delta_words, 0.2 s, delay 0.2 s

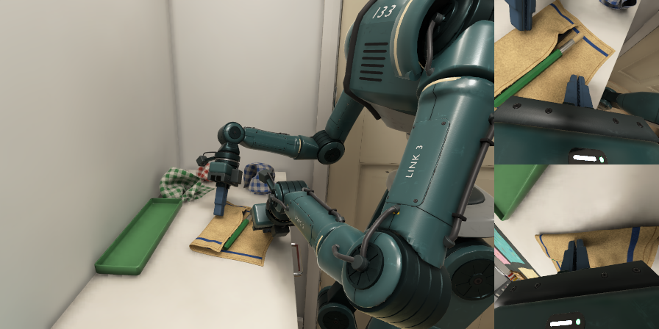R -75 394 786, -14 87 -47, 29 49 82, 3. L 50 411 729, -16 71 69, 97 0 22, 2. Base. Camera 1208, 0 32 95, 100 0 0

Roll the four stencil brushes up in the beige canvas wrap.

R right 5 up 11 away 4 tipaway 2 tipright 1 open 40 L left 2 up 11 near 11 tipnear 1 ccw 3 open 43 B500500500
